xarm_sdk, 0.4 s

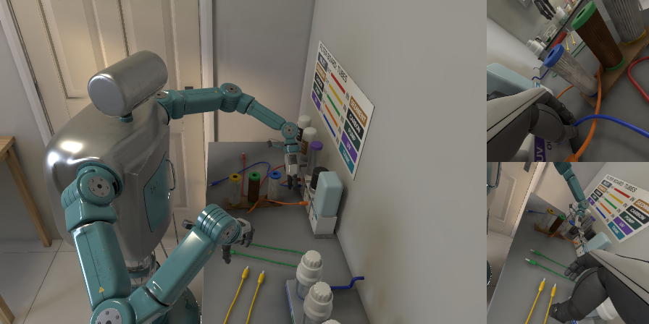R 421 -192 185, 0 -1 -100, 42 91 -1, 58, tips 15 10 124, 21 83 125, 4 83 125. L 567 293 43, 13 3 -99, -21 98 0, 1, tips 15 -38 125, 21 -51 126, 4 -57 126. Base. Camera 511 -812 928, -10 81 -58, 99 15 3
right.set_servo_cartesian([420.8, -192.0, 184.9, -179.7, 0.2, 155.3])
right.set_gripper_position(516)
right.move_thumb(15.2, 9.8, 124.4)
right.move_index(20.9, 83.0, 125.3)
right.move_middle(4.4, 83.2, 125.0)
left.set_servo_cartesian([566.8, 293.4, 42.6, -180.0, 7.4, -167.6])
left.set_gripper_position(13)
left.move_thumb(15.4, -37.8, 125.0)
left.move_index(21.3, -51.2, 125.5)
left.move_middle(4.4, -57.3, 125.6)
base.move(0.0, 0.0, 0.0)

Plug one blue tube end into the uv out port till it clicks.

right.set_gripper_position(517)
right.move_thumb(15.4, 9.8, 124.4)
right.move_index(21.0, 83.5, 125.2)
right.move_middle(4.4, 83.1, 125.0)
left.set_servo_cartesian([572.6, 294.9, 45.6, -180.0, 7.4, -167.6])
left.set_gripper_position(0)
left.move_thumb(16.6, -57.0, 117.9)
left.move_index(19.9, -38.7, 120.5)
left.move_middle(4.8, -50.4, 122.7)
